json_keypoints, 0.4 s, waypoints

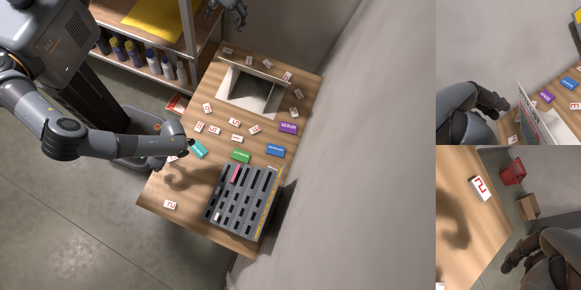R 465 -206 94, -46 10 -88, 3 -99 -13, 25, tips 16 18 123, 26 75 125, 6 43 75, -13 40 67. L 571 258 431, 0 0 -100, -100 0 0, 96, tips 17 13 122, 29 -106 123, 6 -107 125, -18 -107 121. Base. Camera 803 -372 1145, -12 29 -95, 93 37 0
{"right": {"points": [520.1, -218.1, 200.0, 464.6, -183.4, 96.8, 465.9, -228.3, 91.0], "thumb": [16.4, 17.5, 123.3], "index": [26.1, 75.2, 125.0], "middle": [5.6, 43.4, 74.9], "ring": [-13.1, 40.2, 66.7]}, "left": {"points": [571.3, 257.6, 550.9, 513.3, 257.7, 430.9, 629.3, 257.8, 430.9], "thumb": [16.8, 12.6, 122.0], "index": [29.1, -106.0, 123.5], "middle": [5.6, -106.9, 124.6], "ring": [-18.0, -107.0, 121.0]}, "base": [0.0, 0.0, 0.000]}

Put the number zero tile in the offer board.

{"right": {"points": [545.5, -133.1, 175.6, 488.2, -145.8, 68.5, 509.5, -185.8, 71.4], "thumb": [16.5, 17.3, 123.3], "index": [25.9, 75.2, 124.9], "middle": [5.6, 43.4, 75.0], "ring": [-13.3, 40.2, 66.8]}, "left": {"points": [571.2, 258.2, 551.0, 513.3, 258.1, 430.9, 629.3, 258.3, 431.0]}}
